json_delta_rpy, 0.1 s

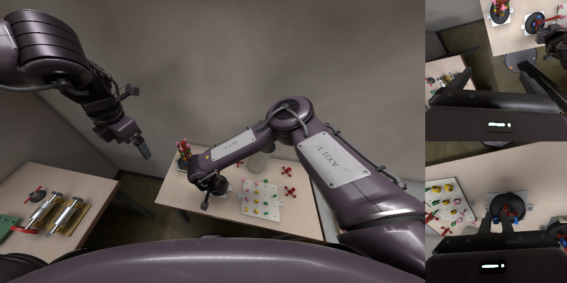R 376 -37 88, 19 -26 -94, 29 93 -20, 21. L 394 243 404, 0 0 -100, -50 -87 0, 110. Base. Camera 131 2 756, 62 -1 -78, -2 -100 0

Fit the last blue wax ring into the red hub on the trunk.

{"right": {"position": {"x": 3.8, "y": 4.4, "z": -1.5}, "rotation": {"roll": 0.1, "pitch": 0.1, "yaw": 0.1}}}
